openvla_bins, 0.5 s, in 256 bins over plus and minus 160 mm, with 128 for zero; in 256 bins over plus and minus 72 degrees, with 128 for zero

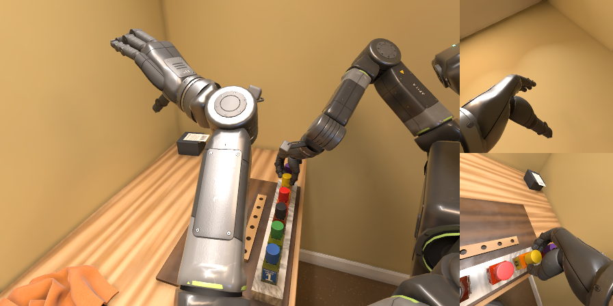R 181 78 733, 3 87 49, -40 -44 80, 33, tips 15 22 125, 24 70 125, 6 70 125, -10 42 57, -22 41 52. L -158 -143 435, -73 2 68, 29 92 28, 96, tips 15 12 123, 21 -106 124, 4 -106 125, -13 -107 122, -28 -104 102. Camera 574, -2 -87 -49

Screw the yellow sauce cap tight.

129 127 127 126 44 80 97 128 129 128 128 128 128 128 129 128 128 125 133 128 127 132 128 128 128 128 128 128 255 128 128 128 128 128 128 128 128 128 128 128 128 128 128 128
